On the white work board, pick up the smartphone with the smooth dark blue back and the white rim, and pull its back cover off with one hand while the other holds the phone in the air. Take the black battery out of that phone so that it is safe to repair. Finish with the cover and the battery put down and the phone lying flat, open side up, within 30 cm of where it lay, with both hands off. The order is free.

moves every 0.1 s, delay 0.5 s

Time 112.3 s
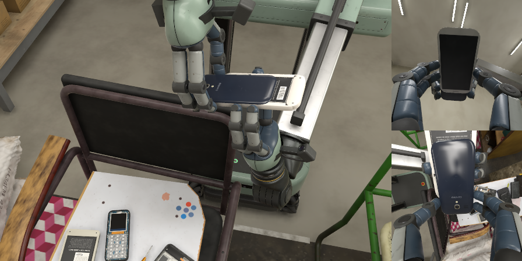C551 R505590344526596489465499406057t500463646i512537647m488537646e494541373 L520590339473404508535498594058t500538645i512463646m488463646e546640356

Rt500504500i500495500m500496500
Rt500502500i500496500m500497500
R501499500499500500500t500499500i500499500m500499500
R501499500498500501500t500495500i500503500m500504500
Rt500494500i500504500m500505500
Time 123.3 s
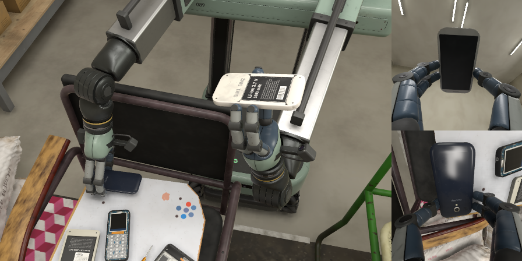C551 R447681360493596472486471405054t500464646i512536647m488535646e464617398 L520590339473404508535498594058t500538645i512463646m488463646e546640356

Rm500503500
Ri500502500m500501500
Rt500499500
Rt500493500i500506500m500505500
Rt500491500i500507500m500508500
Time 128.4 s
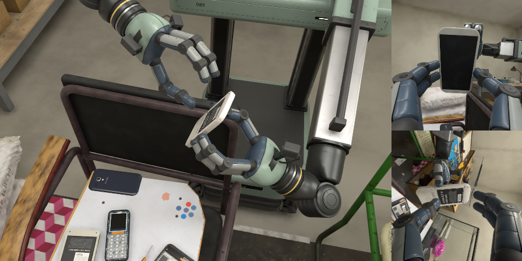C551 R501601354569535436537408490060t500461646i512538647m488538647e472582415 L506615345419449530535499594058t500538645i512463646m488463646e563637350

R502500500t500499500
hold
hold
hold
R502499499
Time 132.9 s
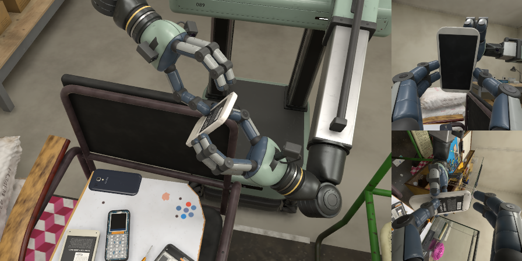C551 R507602352569534436537408490061t500460645i512538647m488538647e477583413 L507615345419449530536499593058t500538645i512463646m488463646e563637349

R499497501
R499497500
R499497500t500509499
hold
hold
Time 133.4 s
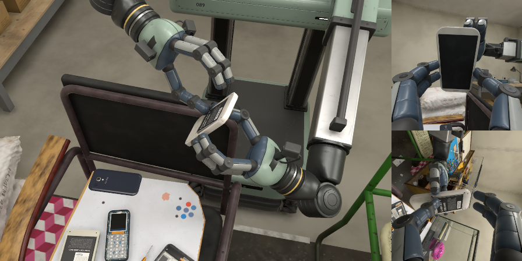C551 R506602352569534436537408490061t500460645i512538647m488538647e476583413 L506615345419449530536499593058t500538645i512463646m488463646e563637349

hold
R501498500
R501499500
R500500500
R500500500
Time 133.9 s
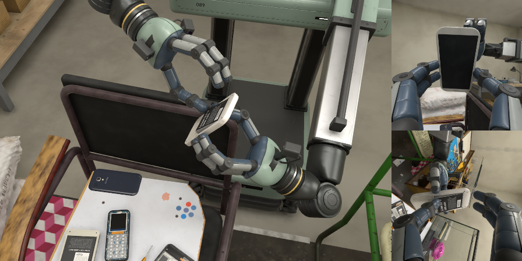C551 R505602353569534436537408490060t500461645i512538647m488538647e475583413 L506615345419449530536499593058t500538645i512463646m488463646e563637349

hold
hold
Rt500506500
hold
hold
Rt500505499
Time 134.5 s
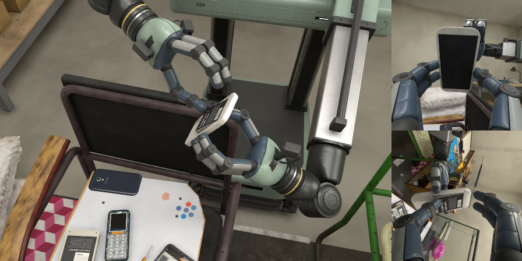C551 R505602353569534436537408490059t500462645i512538647m488538647e475583414 L506615345419449530536499593058t500538645i512463646m488463646e563637349

R501499500
hold
R500499500t500505499
R500499500t500504499
hold
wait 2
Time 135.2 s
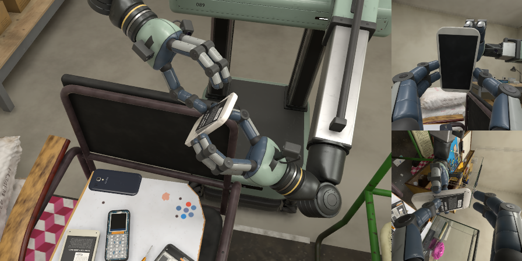C551 R505602353569534436537408490059t500462646i512538647m488538647e475583414 L506615345419449530536499593058t500538645i512463646m488463646e563637349

R500500500t500504500
hold
Rt500503500
R500500500
R500500500
R500501500t500502500
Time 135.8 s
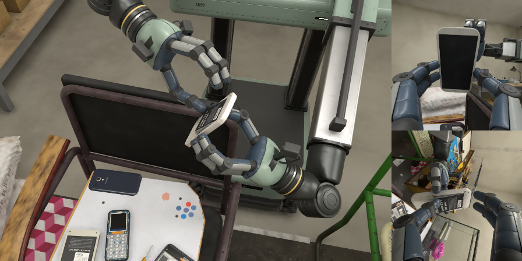C551 R505602353569534436537408490059t500462645i512538647m488538647e475584414 L506615345419449530535499593058t500538645i512463646m488463646e563637350

hold
R500501500
Rt500501500
Rt500500499
R500500501t500499500
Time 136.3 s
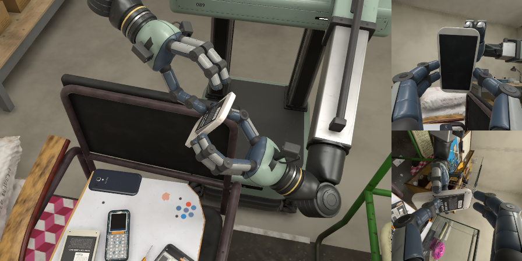C551 R505603353569534436537407490058t500462645i512538647m488538647e475584414 L506615345419449530535499594058t500538645i512463646m488463646e563637350

Rt500498500
hold
Rt500498500
Rt500499500
R500499498502498500500t500502500i500498500m500498500
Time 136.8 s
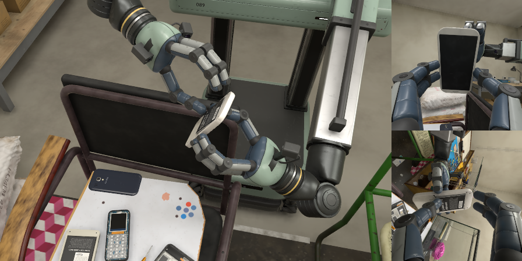C551 R505603353569534436537407491058t500463645i512538647m488538647e475585414 L506615345419449530535499594058t500538645i512463646m488463646e563637350

R498500495504494501500t500508499i500495499m500495499
R497501492507490502500t500503500i500498500m500498500
R495502490509488502500t500508499i500493499m500493499
R495502489511487502500t500498501i500500501m500500501
R495502489511486502500i500501500
R496503489510486502500
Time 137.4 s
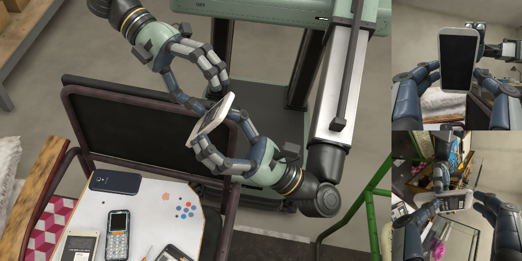C551 R504604353570534437537408490058t500462645i512537647m488537647e475585413 L506615345419449530535499594058t500538645i512463646m488463646e563637350

R497502490509488502500t500498500m500501500
R499502492507492502500
R501501495504495502500
R503502498502498502500
R504501499
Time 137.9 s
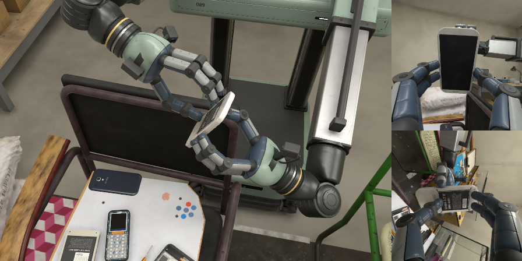C551 R503605349578544456541410485052t500465646i512534647m488534647e468581400 L506615345419449530535499594058t500538645i512463646m488463646e563637350

R504501499
hold
hold
hold
Rt500506500i500494500m500494500
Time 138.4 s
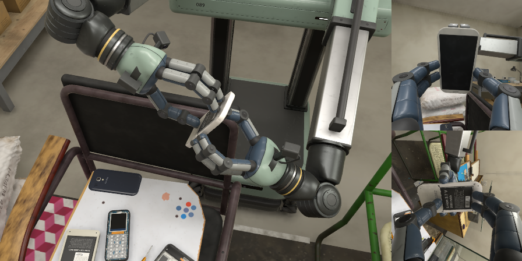C551 R503606347581549467545413482054t500464646i512535646m488535647e465579389 L506615345419449530535499594058t500538645i512463646m488463646e563637350

Rt500502500i500498500m500498500
Rt500509498i500494499m500493499
R501499500500500500500t500515497i500490498m500489498
Rt500517496i500488498m500488497
Rm500489498
hold
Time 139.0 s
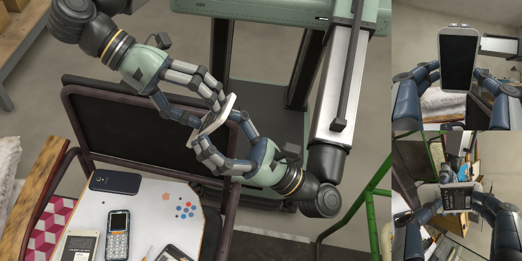C551 R503607346580549467546413482051t500465646i512533646m488533647e466579389 L507615345419449530535499594058t500538645i512463646m488463646e563637349

hold
R500499500
R499499501
R499498501
R498498501
R498497501
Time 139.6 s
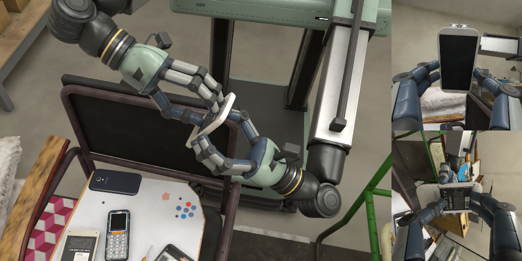C551 R503607346580549467546413482041t500472644i512530646m488530646e466579389 L506615345419449530535499594058t500538645i512463646m488463646e563637350

R498498501
R499498501
hold
hold
R498498502t500513496i500489497m500488497 Lt500474494i500520497m500521495
R495496503t500514496 Lt500476494i500519497m500520495
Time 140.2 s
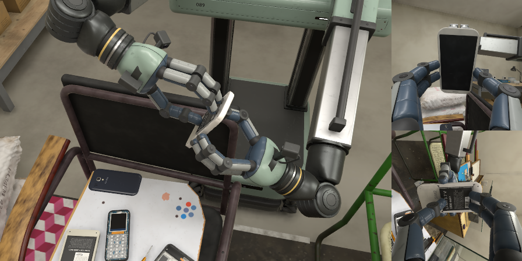C551 R502606347581549467546413482041t500472644i512530646m488529646e465579389 L506615345419449530535499594058t500538645i512463646m488463646e563637350

R490493504 Lt500478495i500518498m500519496
R487492505500500501500 L501499500t500479495i500517497m500518496
R483497503501499504500 L505502498t500479496i500516498
R480506500503499508500 L511504497t500480496m500517497
R482520494504498514500 L519501495500498501500
R487532489506497518500 L526496494501496503500
R491540485506496521500 L530489495502494506500t500481496i500515498m500516497
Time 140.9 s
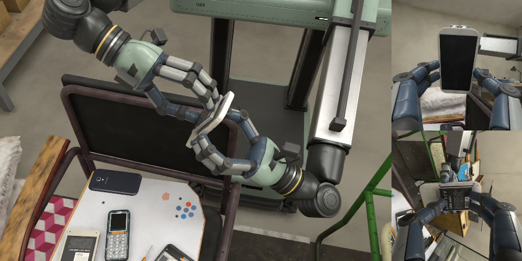C551 R501605347580549467546413482041t500472645i512530646m488529646e464578389 L506615345419449530535499594058t500538645i512462647m488463646e563637350

R492544483507496523500 L533484496502493507500
R493545483506496523500 L532481496502493508500
R494545483506496523500 L533480496502493508500
R497544484506496523500 L531480496502493508500
R500545485506497523500 L530481497502493507500
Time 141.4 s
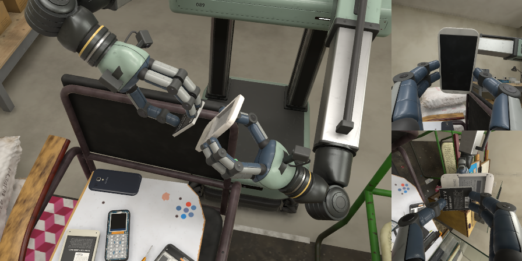C551 R493610347574561471557421479041t500472645i512529646m488529646e461576386 L511616344419449528534499594058t500538645i512462647m488463646e567638349

R503546487506497523500 L525484498502494506500
R507547488506497523500 L519487498502495505500
R510549489507496523500 L511492499
R512549490507496523500
R513549491506496522500
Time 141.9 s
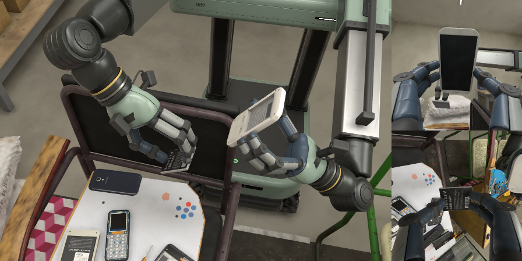C551 R490630340552584482580445477041t500472645i512529646m488529646e468581374 L525608341423440518524499597059t500538645i512462647m488463646e577637353

R513548492505497521500
R510545494504498516500
R507541496503498511500
R503536498
R502531499
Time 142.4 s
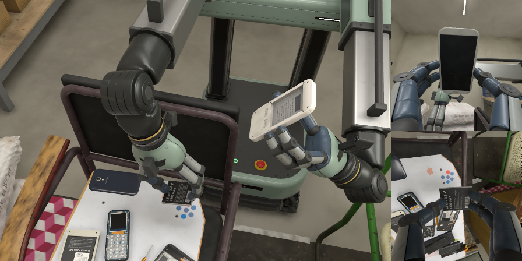C551 R492651335523597493595476478041t500472645i512529646m488529646e485591363 L532604340425435512518498598059t500538645i512462647m488463646e582635356

R501523500
R501516500
R500510501
R500506501
hold
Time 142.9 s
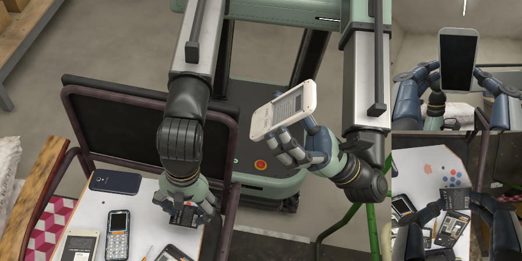C551 R495670332501600500598499481041t500472645i512529646m488529646e498606357 L532604340426434512518498598059t500538645i512462647m488463646e582635356

hold
R500500500
hold
hold
Rt500512497i500490498m500490498
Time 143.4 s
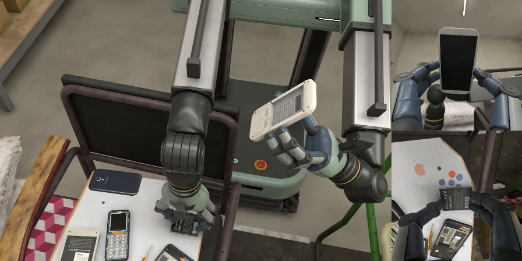C551 R495677332501600500598499481041t500472645i512529646m488529646e498612357 L532604340426434512518498598059t500538645i512462647m488463646e582635356

R501499499t500504499i500496499m500496499
Rt500496500i500503500m500503500
Rt500493501i500505500m500505500
Rt500492501i500506501m500506501
hold
Rt500495500i500502500m500502500
hold
R500498501
R500496501t500499501
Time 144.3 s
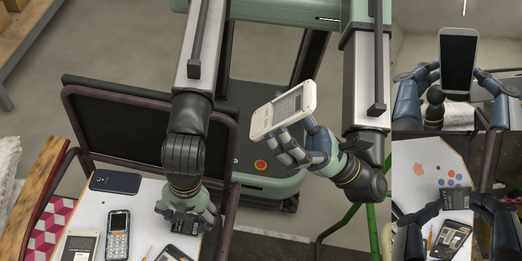C551 R495678332501600500598499481047t500468645i512532646m488532646e499613357 L532604340426434512518498598059t500538645i512462647m488463646e582635356

R500492501
R500487500t500501500
R499478501501503498500t500492500i500510500m500510500
R498467503503509495500
R497459505505515492500m500509500
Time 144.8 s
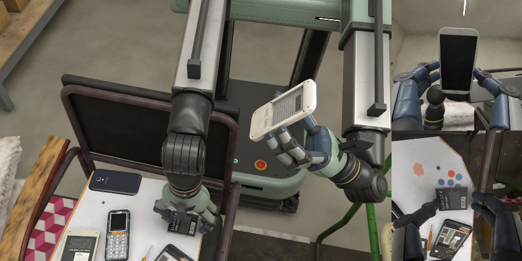C551 R495677332501600500598499481055t500463645i512535646m488535647e499612357 L532604340426434512518498598059t500538645i512462647m488463646e582635356

R496455506507518489500
R496454506508519488500
R496454506508519488500
R496454507508520489500
R496454507508520489500
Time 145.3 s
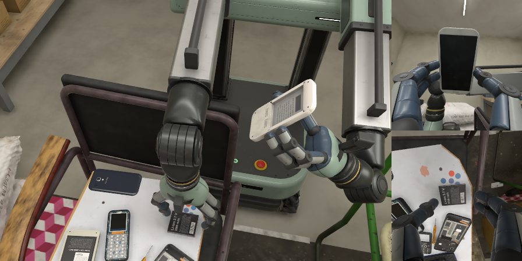C551 R495669333504600501597496475069t500456646i512542646m488542647e498607357 L532604340426434512518498598059t500538645i512462647m488463646e582635356

R496454507508520489500
R497454507509520488500
R499455507509520488500
R502455506508520488500
R505456506508519488500
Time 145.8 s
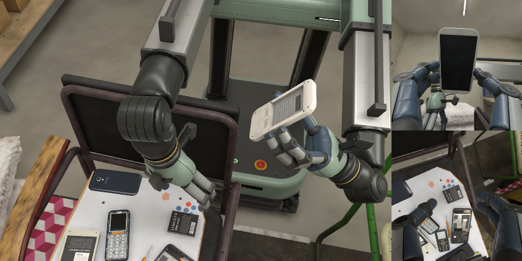C551 R494650335522597508584485449073t500454646i512544646m488545647e488592355 L532604340426434512518498598059t500538645i512462647m488463646e582635356

R508456506508519488500
R511457506508519488500
R515457505508520489500
R518457505508520489500
R522457505508520489500
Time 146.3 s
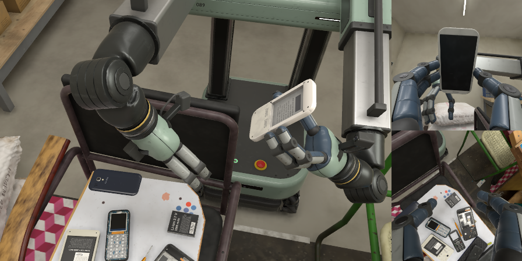C551 R494631338540591510563480425073t500454646i512544646m488545647e478579356 L532604340426434512518498598059t500538645i512462647m488463646e582635356

R524458505508520488500
R526458505508520488500
R526458504508520488500
R526458504508520488500
R527459504508520488500
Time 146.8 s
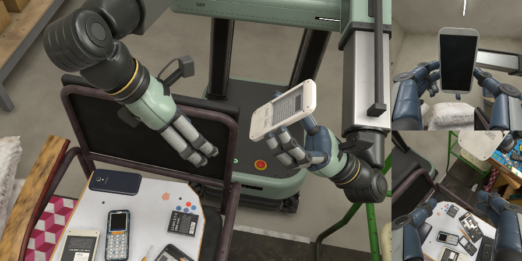C551 R500613340557582506535482408073t500454646i512544646m488545647e474568360 L532604340426434512518498598059t500538645i512462647m488463646e582635356

R528459505507519488500
R532467503507518489500
R536479501506515491500
R538495498504511493500
R537508496
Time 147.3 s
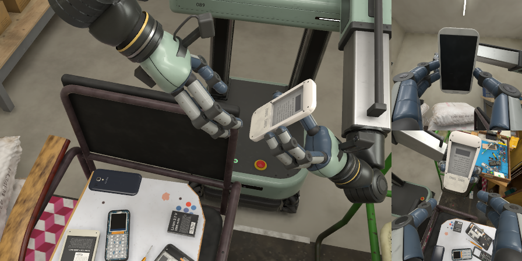C551 R511596341570571496504490401073t500454646i512544646m488545647e476559366 L532604340426434512518498598059t500538645i512462647m488463646e582635356

R531516496501503498500
R524516496
R517513497
R512509498
R508506499
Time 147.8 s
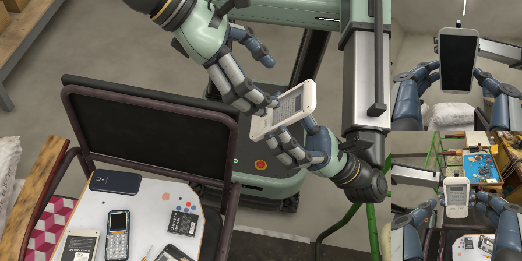C551 R526586342577563485481499402073t500454646i512544646m488545647e484554374 L532604340426434512518498598059t500538645i512462647m488463646e582635356

hold
R502501500
hold
hold
hold
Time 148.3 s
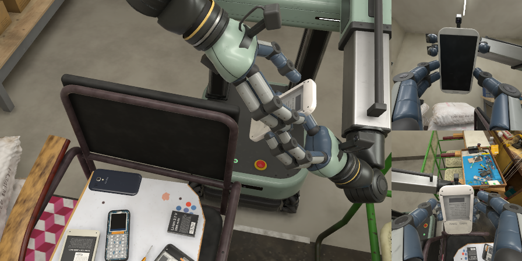C551 R534592340577562484480500402073t500454646i512544646m488545647e492560373 L532604340426434512518498598059t500538645i512462647m488463646e582635356

Rt500502500i500498500m500498500
R501500500t500507499i500494500m500494500
Rt500510500i500489500m500489500
Rt500512500i500488500m500488500
Rt500504500i500497500m500497500
Rt500513498i500492499m500492499
Rt500522494i500485497m500485497
Rt500525493i500482496m500482496
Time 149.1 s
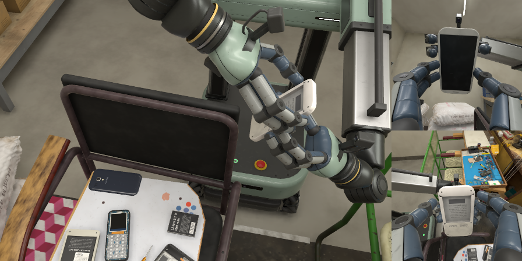C551 R535592340577562484480500402070t500456646i512543646m488543647e493561373 L532604340426434512518498598059t500538645i512462647m488463646e582635356

Rt500526493i500479496m500479496
hold
hold
Lt500491499i500508499m500508499
Lt500501500i500501500m500501500
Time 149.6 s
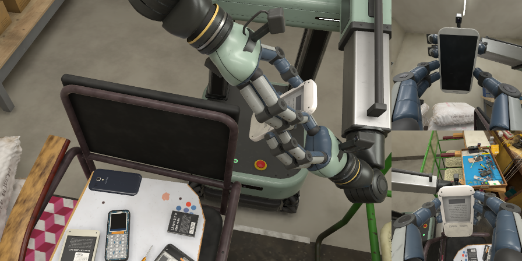C551 R535593340577562484480500402057t500463646i512537646m488537647e493561373 L532604340426434512518498598059t500538645i512462647m488463646e582635356

Lt500502500i500498500m500498500
Lt500504500i500496500m500496500
Lt500506500i500493500m500493500
Lt500506500
Lt500504500i500497500m500497500
Lt500501500
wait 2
R493494502 L505503500
R486490503 L509507499
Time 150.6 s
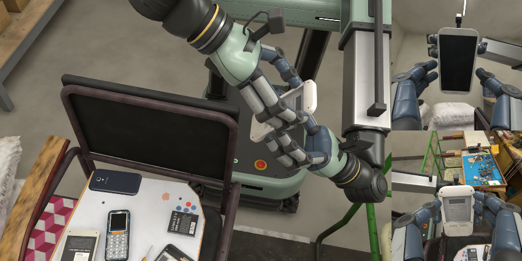C551 R535593340577562484480500402056t500464645i512537646m488537647e493561373 L532604340426434512518498598071t500545645i512456647m488456646e582635356

R475490504498497502500 L513510498
R468497505497493504500 L514511498
R463510506495487507500 L513511498
R462523506494483510500 L512510498
R462533506493481511500 L508506499
R463537505493480512500
R463537506493479512500
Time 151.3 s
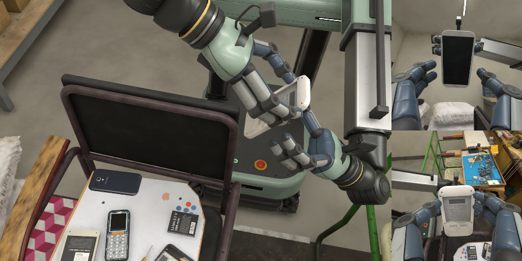C551 R532591340577562484480499402056t500464645i512537646m488537647e490559374 L535606340426434512518498598073t500546645i512455647m488456646e584637356

R463536505493479513500
R463537506493480513500
R464537506493480513500
R467537506493480512500
R470536505493480512500
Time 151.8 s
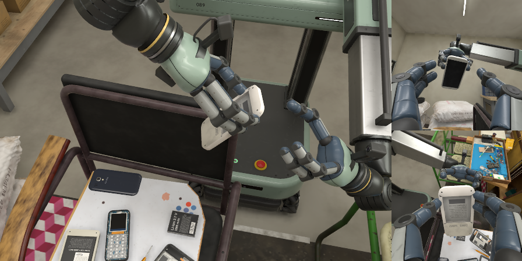C551 R516600343571571495503490401056t500464645i512537646m488537647e480563369 L539609339425434512518498598073t500546645i512455647m488456646e587640355

R474536505493480512500
R477537505492480513500
R480537504492480513500
R483537504492480513500
R485536504493479512500
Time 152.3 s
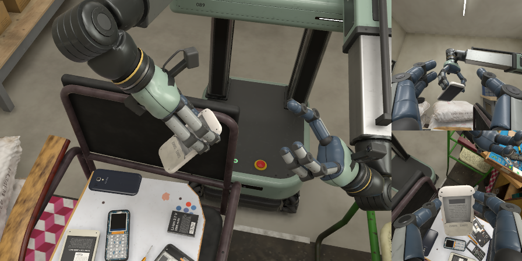C551 R500617346557582506535483408056t500464645i512537646m488537647e474570365 L539609339425434512518498598073t500546645i512455647m488456646e587640355

R487537504493479512500
R489537504493480512500
R490537505492480512500
R490537505492480513500
R490538505492480513500
